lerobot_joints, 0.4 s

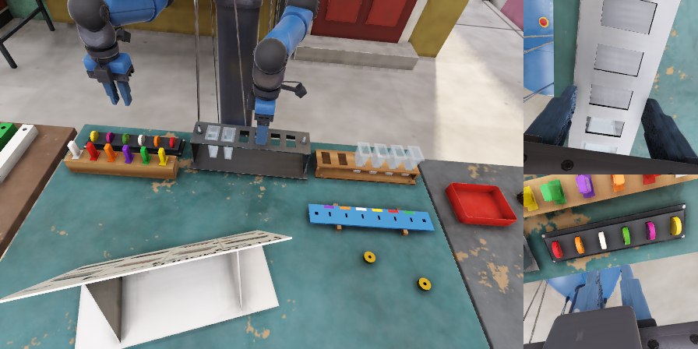R joints 10 -4 111 0 -107 -9, 401 -272 181, 0 0 -100, -2 -100 0, 24. L joints -16 0 98 0 -98 -75, 425 114 132, 0 -1 -100, 100 -3 0, 72. Torso joints 845. Base. Camera 1032 87 692, -62 4 -78, -3 100 8
{"right_j1.pos": 10.2, "right_j2.pos": -4.0, "right_j3.pos": 111.5, "right_j4.pos": 0.2, "right_j5.pos": -107.3, "right_j6.pos": -9.2, "right_grip.pos": 25, "left_j1.pos": -16.3, "left_j2.pos": 0.3, "left_j3.pos": 97.9, "left_j4.pos": 0.3, "left_j5.pos": -97.9, "left_j6.pos": -75.3, "left_grip.pos": 77, "t1.pos": 845.0, "forward.pos": 0.0, "left.pos": 0.0, "turn_left.pos": 0.0}

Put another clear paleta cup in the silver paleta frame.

{"right_j1.pos": 10.1, "right_j2.pos": -4.0, "right_j3.pos": 111.5, "right_j4.pos": 0.1, "right_j5.pos": -107.3, "right_j6.pos": -9.1, "right_grip.pos": 25, "left_j1.pos": -0.5, "left_j2.pos": -1.6, "left_j3.pos": 99.8, "left_j4.pos": -0.1, "left_j5.pos": -97.9, "left_j6.pos": -90.7, "left_grip.pos": 77, "t1.pos": 845.0, "forward.pos": 0.1, "left.pos": -0.1, "turn_left.pos": 0.0}
